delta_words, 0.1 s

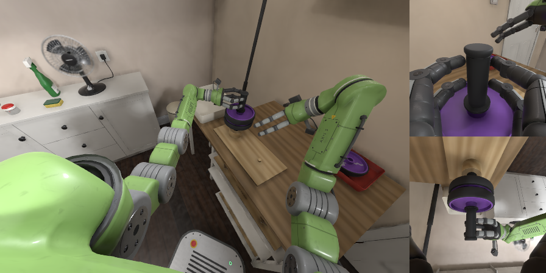R 276 379 431, -40 77 51, -78 1 -62, 126, tips 19 -101 127, 18 102 129, -18 102 128, -18 -102 129. L 180 382 583, 98 2 -20, -20 0 -98, 33, tips 18 24 146, 18 -25 145, -18 -25 146, -18 24 146. Base. Camera 639, 0 75 66, 100 0 0

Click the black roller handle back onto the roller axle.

R down 1 tipaway 0t500500500i500500500m500500500 L left 26 up 2 away 1 tipaway 0 open 28t500517501i500484501m500484501r500517501 B500500500
